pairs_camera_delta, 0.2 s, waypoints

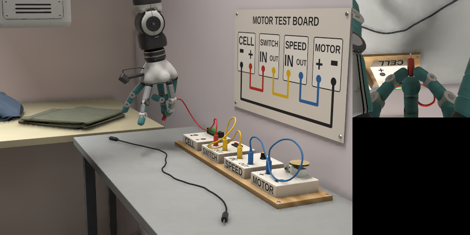R -34 -17 1491, 15 95 28, 55 -32 77, 77, tips 0 -107 138, 111 -36 129, 7 9 143, 12 -17 93, -13 -2 145. Base. Camera 383, -1 -98 -20

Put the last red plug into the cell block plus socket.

position x=+3 y=+1 z=-2 rotation rx=-0.4 ry=-0.4 rz=-2.1 grip=-15 index index_x=+0 index_y=+0 index_z=+0 middle middle_x=-7 middle_y=-6 middle_z=-5 ring ring_x=+0 ring_y=+0 ring_z=+0 little little_x=+8 little_y=+4 little_z=-5
